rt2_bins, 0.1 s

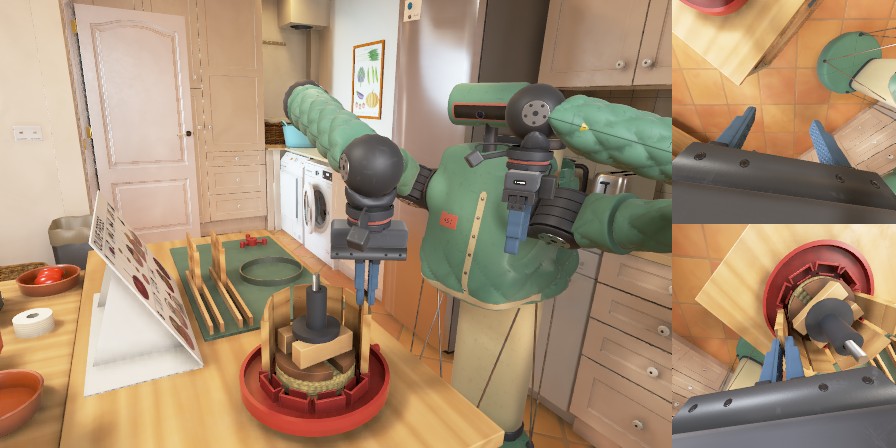R 742 240 186, -6 -7 -100, 78 -63 -1, 6. L 493 342 260, 0 0 -100, -94 -34 0, 76. Base. Camera 1150 674 476, -60 -75 -28, -79 62 2

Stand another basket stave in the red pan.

0 129 128 129 125 129 128 255 128 128 128 128 128 128 79 128 128 128
